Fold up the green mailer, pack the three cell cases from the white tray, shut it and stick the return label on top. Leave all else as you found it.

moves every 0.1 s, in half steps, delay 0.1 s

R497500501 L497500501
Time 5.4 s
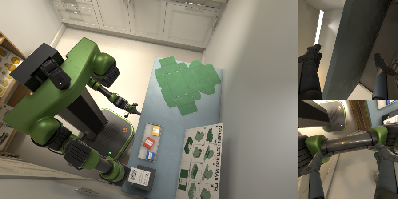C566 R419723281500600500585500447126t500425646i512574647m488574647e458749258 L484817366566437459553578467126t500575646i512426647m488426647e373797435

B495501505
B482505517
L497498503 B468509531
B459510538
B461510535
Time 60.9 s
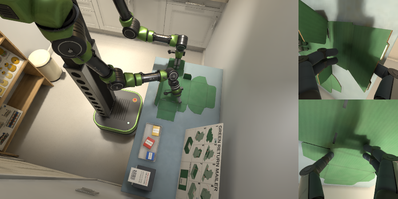C566 R550794387523597510473496596072t500455646i512544647m488544647e451720378 L551793449490590457521544587044t500531629i512470631m488470631e470722474

Ri500493501 L490426464487500501500
Rt500507500 L488420453480500503500i500501500
L486422439473500503500t500497499i500502499m500502499
L483428430471502502500t500494498i500504499m500504499
L480442420470502502500t500491496i500506498m500507498
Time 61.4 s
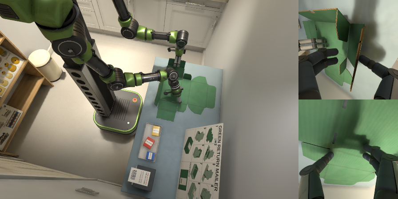C566 R550794387523597510473496596072t500455646i512544647m488544647e451720378 L549779440489584448520554582043t500531629i512471630m488471630e468722474

L478454415470502500500t500492496
L477472411470502502500t500498499i500501499m500501499
L479484418472502500500t500499501i500501500m500501500
L493480468487500501500t500501502i500500501m500499501
L506466524504500500500t500503502i500498501m500498501
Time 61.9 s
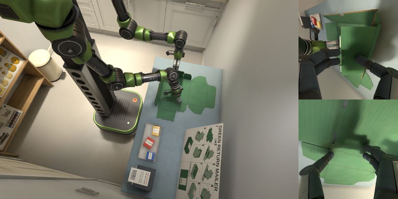C566 R550794387523597510473496596072t500455646i512544647m488544647e451720378 L545771424488573433521568570032t500525627i512475629m488476629e465723474

L517450557513498500500t500504502i500496501m500496501
L517442564513500500500t500504502m500497501
L517436559511500500500t500503502i500498501
L513438552508500501500t500502501
L510454538506500500500t500501500
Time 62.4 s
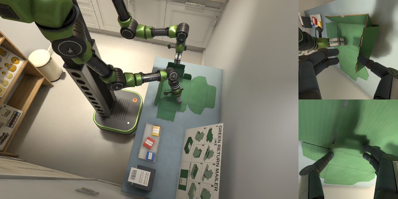C566 R550794387523597510473496596072t500455646i512544647m488544647e451720378 L547761433489577437521564574040t500529630i512472630m488472630e467722474

Lt500500499
Ri500492501
hold
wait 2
R496504500i500492500
R497484501500500500500 L501500498503500499500t500504501i500496501m500495501
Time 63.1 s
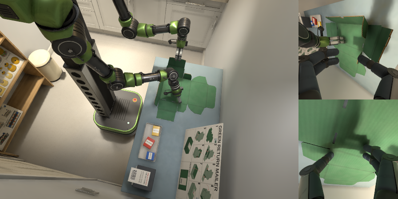C566 R550794387523597510473496596072t500455646i512544647m488544647e451720378 L548756437489578439521562575041t500530629i512472631m488472630e469722475

R498464499 L498502489514504492500t500509508i500490508m500490508
R500442500i500496500 L491502478524508486500
R500426500t500497500i500504500 L484504468534510478500t500506506
R496418499498502499500t500494500i500506500 L482504463539512476500
R496414499i500506500 L485506460539512474500
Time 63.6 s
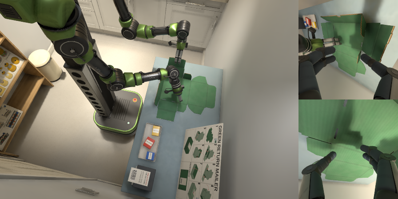C566 R550787387523597510473496596063t500461646i512538647m488544647e449720378 L548757435492585447527553581059t500538637i512462638m488462638e467722473

R494418498502502501500t500500495i500499494m500496495 L487508461539514474500
R474438495511508506500t500511484i500490484m500488484 L489508462539514474500
R448462490520514509500i500489485 L489508462539514474500
R428478488527520514500t500507493i500497496m500496495 L487508461539512474500
R418486487533524514500t500505498i500498499m500498499 L486510463537514475500t500504505i500496505m500496505
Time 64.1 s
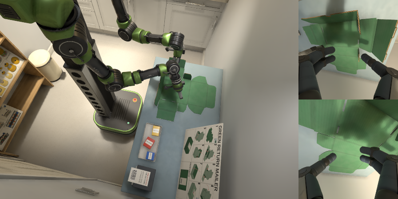C566 R547773386521597513477492597050t500465634i512532634m488533635e447721377 L546759428504596472541524588060t500539637i512462639m488462638e464723470

R414488485534526517500t500502498i500498498m500498498 L486518463525522479500t500504508i500495508m500494508
R414492485534526517500t500504498i500497498m500497498 L489526466512532485500t500504507i500495507
R416492486534524517500t500510496i500493498m500493498 L492536469502540490500t500503504
R415494488532524516500t500499499i500500499m500500499 L494540470496544492500
R405506491532524516500 L494542470494544493500
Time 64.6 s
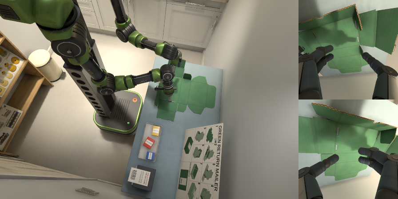C566 R531771384515594531495469595040t500472630i512529632m488529632e436723373 L544763421514598486557503582072t500544645i512456646m488456646e461723468

R396520494532524516500m500502499 L494542470494544493500
R388534497533524514500 L494542470493544495500
R391540500531522514500 L493546472493542495500
R421550507524516509500 L495564479495532496500
R459558513515510506500 L496586488
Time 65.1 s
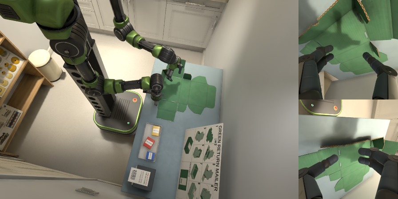C566 R511775383513586549514449585044t500469630i512530631m488530631e420724371 L543772415512597479579504561073t500546645i512456647m488456646e457724471

R489568517510504502500 L497602497
R504568518 L497608501
R503550514504500500500 L499590502498500499500
R501528509 L497566501
L497546501
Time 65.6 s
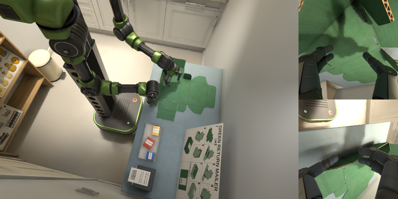C566 R507787386513582556519443580044t500469630i512530631m488530631e417724371 L543790413511597477584504555073t500546645i512456647m488456646e457724472

L496534500
L496524500
L497524501t500499500
hold
hold
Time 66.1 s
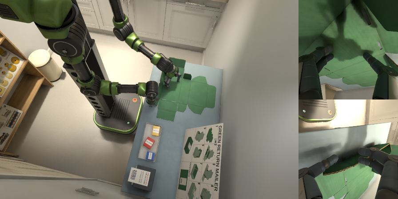C566 R506788386513582556519442580044t500469630i512530631m488530631e417724371 L543794413512596476584503555073t500546645i512456646m488456646e458723471

Lt500499501
Lt500499501i500502502
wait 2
R503500499 Lt500499501
R504502500 Li500502502
hold
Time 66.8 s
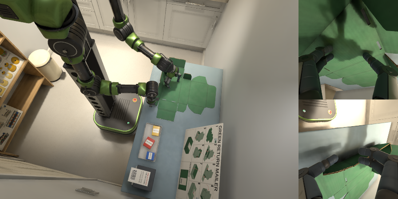C566 R506788386513582556519443580044t500469630i512530631m488530631e417724371 L543794413512596477584503555073t500545645i512455646m488456646e458724471

Lt500499501i500503502
R503500499
R503500499 Li500503502
Lt500498501
Li500503502
R517494489
R538484471 Lt500498501
R564476466
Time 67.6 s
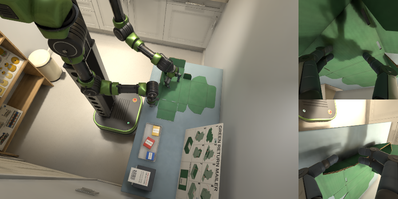C566 R507788386513582556519443580044t500469630i512530631m488530631e418724371 L543794413512597477584503555073t500545646i512455646m488456646e458724471

R584472475 Li500504502
R587474496 Lt500498501
R577480518502500501500
R559486537510500497500
R539488551519500494500
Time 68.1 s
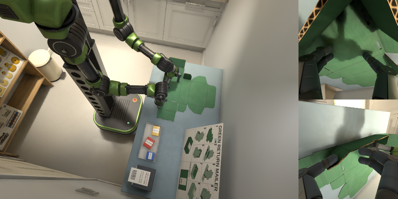C566 R521783383513582556519442579045t500468630i512530631m488530631e431724371 L543794413512597477584503555072t500545646i512455647m488456646e458724471

R521494559528500493500t500502500 L496526500
R505500562535500492500t500503499
R492508557535500492500
R481516551532500493500
R479518539525502494500 Lt500498500i500505501
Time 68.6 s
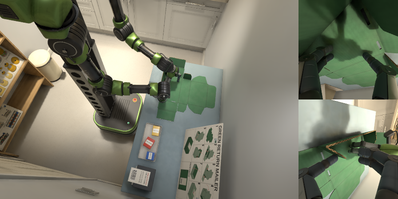C566 R525782394516570569516429568044t500469629i512530631m488530631e433724371 L543794413512597477584503555072t500545646i512455647m488456646e458724471

R481516529
R496504505503500499500
R516490474489500502500
R525482439476500506500
R519484413467500509500t500499501
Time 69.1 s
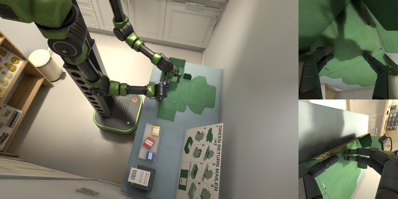C566 R522784398518563575514423562043t500470629i512530631m488530631e430724371 L543794413511596476584504555073t500546646i512456647m488456646e458724471

R507486407462500510500
R497482409460500511500 Li500505501
R512484421462500510500
R542494432468500507500
R573508441475500506500 Lt500497500
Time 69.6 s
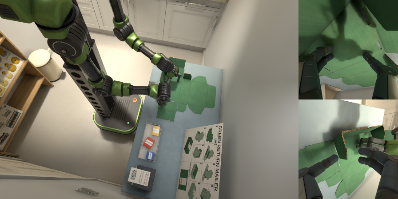C566 R524781381514580558519440578044t500469630i512530631m488530631e434724370 L543794413511597476584503555073t500546645i512456646m488456646e458724471

R590520448476500506500 Li500505501
R597524450479500505500
R600524449479500505500
R591528455479500505500 Lt500497501
R580534463482500504500
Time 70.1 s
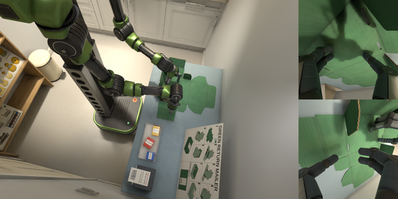C566 R540784370510589545520454587044t500469630i512530631m488530631e452720368 L543794413511597476584504555073t500545645i512455646m488456646e458724471

R567542474484500503500 Li500506501
R563548480487500501500
R552550487489500502500 Lt500497501i500507501
R534548495
R516540502 Li500507502
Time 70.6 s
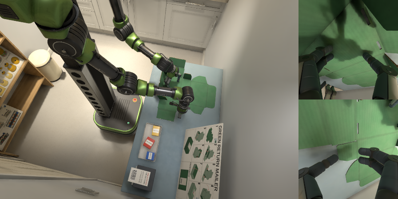C566 R554792364508593535521464591044t500469630i512530631m488530631e471711367 L543794413512597477584503555073t500545645i512455646m488456646e458724471

hold
hold
hold
R500504500t500499500
hold
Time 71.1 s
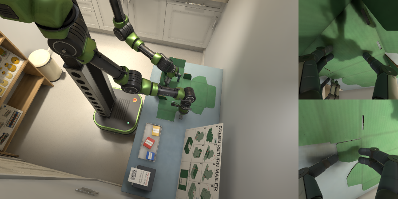C566 R556797364508594533521466592043t500470629i512530631m488530631e475708367 L543794413511597476584503555073t500545645i512455647m488456646e458724471

Li500507501
R500504504
R503504510t500498501 Lt500496501i500508501
R505504517
R505504521
R505504521
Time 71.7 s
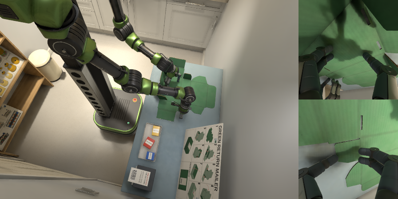C566 R556797366508594533521466592044t500469629i512530631m488530631e476708368 L543794413512597477584503555073t500545646i512456646m488456646e458724471

hold
R502502511
R501496509t500503501
R501490509
R501486509t500505501 Lt500495500
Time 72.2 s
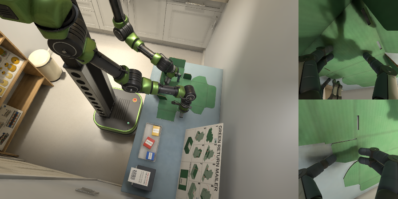C566 R557796367508594533522467592048t500465630i512530631m488530631e476708369 L543794413512597477583503555073t500546646i512456646m488456646e458724471

R501480509t500506500
R503472510t500508499 Lt500495500
R503468514t500509498
R505464521t500510497
R506462530
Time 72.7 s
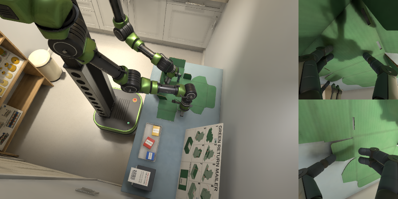C566 R557791368508594533522466592049t500464632i512530631m488530631e474709369 L543794413511597477584503555073t500546645i512456646m488456646e458724471

R509462540t500511496
R512468549
R513474558t500510497 Lt500494501
R513484562504498500500
R513494562507500498500
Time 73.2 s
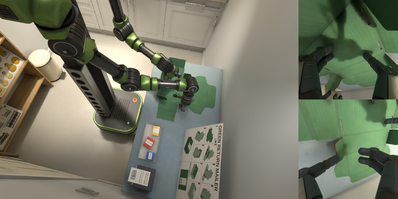C566 R558783375508594532522467592038t500475626i512530631m488530631e474710371 L543794413512597477584503555073t500546645i512456646m488456646e458723471

R513502556514500497500t500499503 Lt500494500
R512506549523500496500t500496504
R510510542528500493500t500494504
R507516539532500493500t500492504 Li500510501
R507524534535500492500t500491504
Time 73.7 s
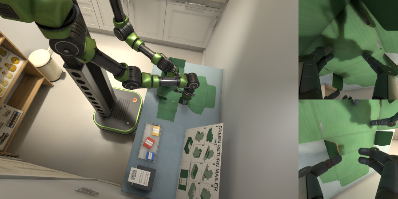C566 R561783385510590542520456588036t500477627i512530631m488530631e475709374 L543794413511596476584504555072t500545645i512455646m488456646e458724471

R507534528537500492500t500489504 Lt500495501
R505540521540500491500t500490503
R505542517542500490500t500494501
R502526507 Li500510501
R498492493505500498500t500499499 Li500511501
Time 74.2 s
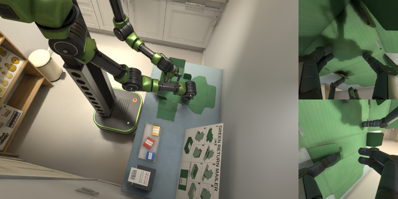C566 R562789391515576564517435574047t500466631i512530631m488530631e475709371 L543794413512597477584503555072t500545645i512455646m488456646e458724471

R494466475482500504500
R491460454465500508500t500501499
R486476439455500511500t500501499
R483496430453500512500t500502499
R468498424458500510500t500503500
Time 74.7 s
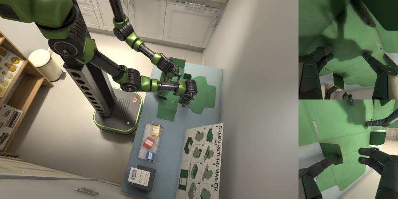C566 R560785384512585552519447582047t500466630i512530631m488530631e473710370 L543794413512596477584503555072t500545646i512455646m488456646e458724471

R441482418469500508500t500502500 Li500511501
R419476419482500504500
R411486423489500502500t500501500 Li500512501
R416504427
R421518430495500502500
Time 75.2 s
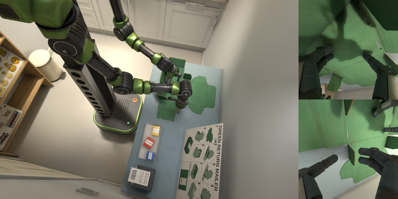C566 R548783368509593536521463590044t500469630i512530631m488530631e463715369 L543794413512597477584503555072t500545646i512455647m488456646e458724471

R425524432 Lt500495500
R425526432495500502500
R427534433 Li500512501
R429550431
R445560446
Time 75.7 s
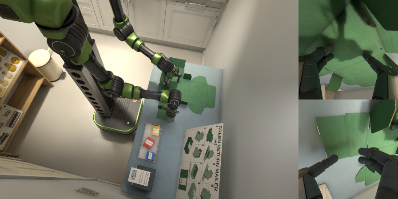C566 R533788355508594534521465591044t500469630i512530631m488530631e449721367 L543794413511597476584504555073t500545645i512456647m488456646e458724471

R467560469
R485548488
R496530499 Lt500494501
hold
hold
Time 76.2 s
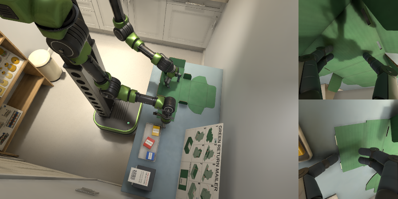C566 R527797349508594533521466592043t500470629i512530631m488530631e445722366 L543794413511597476584504555073t500546645i512456647m488456646e458724471

hold
R504504508
R504504512t500499501 Li500512500
R506504517t500498501 Lt500493500
R506504519
R506504519
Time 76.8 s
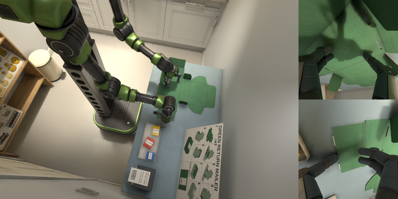C566 R528797351508594533521466592043t500470629i512530631m488530631e445722366 L543794413512597476584503555073t500546646i512456646m488456646e458724471

R506504519
hold
R504504512
R503500510
R503492510t500503501 Lt500492500i500511501
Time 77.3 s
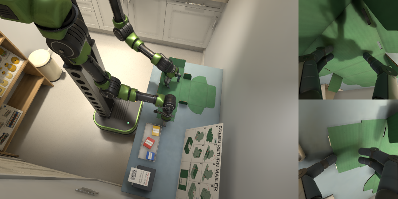C566 R528796352508594532521467592047t500466629i512530631m488530631e445722367 L543794413512597477584503555073t500546645i512456646m488456646e458724471

R503486510
R504482508t500505500
R503474510t500507499
R504468512t500508498
R506460519t500509498
